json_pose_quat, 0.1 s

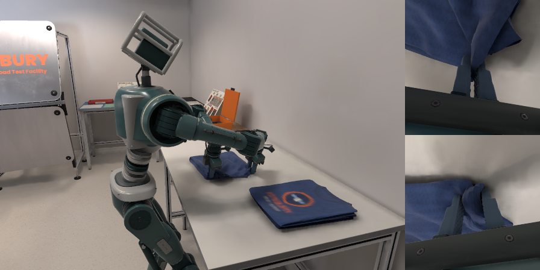R 547 -12 18, -1 27 -96, -1 -96 -27, 26. L 318 -1 34, 4 30 -95, -6 -95 -30, 7. Base. Camera -201 -1052 581, 39 87 -28, 91 -41 -1
{"right": {"position": [0.547, -0.012, 0.018], "rotation": [0.138, -0.990, 0.004, 0.004], "gripper": 0.026}, "left": {"position": [0.318, -0.001, 0.034], "rotation": [0.151, -0.988, 0.031, -0.016], "gripper": 0.007}, "base": [0.000, 0.000, 0.000]}

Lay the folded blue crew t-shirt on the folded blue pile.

{"right": {"position": [0.546, -0.010, 0.018], "rotation": [0.144, -0.989, 0.008, 0.002], "gripper": 0.023}, "left": {"gripper": 0.004}}
